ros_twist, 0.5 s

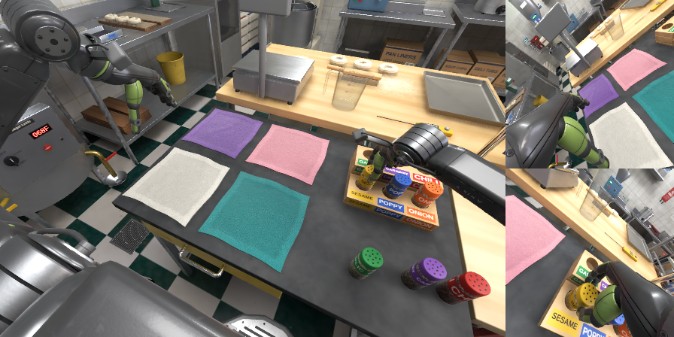R 609 -108 944, 0 0 -100, 100 -1 0, 46, tips 16 16 124, 24 77 126, 7 77 125, -10 42 56, -22 41 51. L 380 416 1127, 0 0 -100, -100 0 0, 96, tips 15 12 123, 21 -106 124, 4 -106 125, -13 -107 122, -28 -104 102. Base. Head 25 48. Camera 94 35 1411, 60 28 -75, 42 -91 0

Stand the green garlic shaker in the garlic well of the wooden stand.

right_twist: {linear: {x: -0.055, y: -0.003, z: 0.096}, angular: {x: 0.00, y: 0.00, z: -0.09}}
right_gripper: {position: 0.060}
right_thumb: {thumb_x: -0.002, thumb_y: -0.010, thumb_z: 0.000}
right_index: {index_x: 0.000, index_y: 0.008, index_z: 0.000}
right_middle: {middle_x: 0.000, middle_y: 0.011, middle_z: 0.000}
right_ring: {ring_x: 0.001, ring_y: -0.003, ring_z: 0.013}
right_little: {little_x: 0.001, little_y: -0.004, little_z: 0.011}
left_twist: {linear: {x: 0.000, y: 0.000, z: 0.000}, angular: {x: 0.00, y: 0.00, z: 0.00}}
left_gripper: {position: 0.096}
left_thumb: {thumb_x: 0.000, thumb_y: 0.000, thumb_z: 0.000}
left_index: {index_x: 0.000, index_y: 0.000, index_z: 0.000}
left_middle: {middle_x: 0.000, middle_y: 0.000, middle_z: 0.000}
left_ring: {ring_x: 0.000, ring_y: 0.000, ring_z: 0.000}
left_little: {little_x: 0.000, little_y: 0.000, little_z: 0.000}
cmd_vel: {linear: {x: 0.000, y: 0.000}, angular: {z: 0.000}}
head: {pan: 0.00, tilt: 0.00}
